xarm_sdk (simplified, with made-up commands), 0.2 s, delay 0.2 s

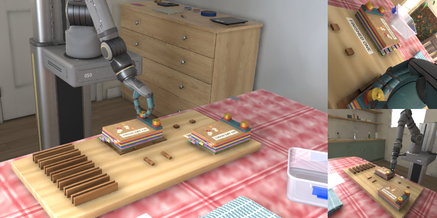R 441 10 83, 0 0 -100, 94 33 0, 14, tips 12 26 104, 21 53 105, 5 52 104. Base. Camera 1417 -648 600, -73 56 -39, 59 81 4
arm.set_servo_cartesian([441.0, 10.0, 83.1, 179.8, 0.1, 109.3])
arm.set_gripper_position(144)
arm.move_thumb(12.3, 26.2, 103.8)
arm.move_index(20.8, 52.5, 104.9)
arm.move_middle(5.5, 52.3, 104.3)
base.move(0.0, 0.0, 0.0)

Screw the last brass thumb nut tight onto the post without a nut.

arm.set_servo_cartesian([440.3, 12.1, 82.8, 180.2, 0.0, 112.4])
arm.set_gripper_position(146)
arm.move_thumb(12.2, 25.2, 103.8)
arm.move_index(20.7, 53.6, 105.0)
arm.move_middle(5.4, 53.3, 104.3)
base.move(0.0, 0.1, 0.0)
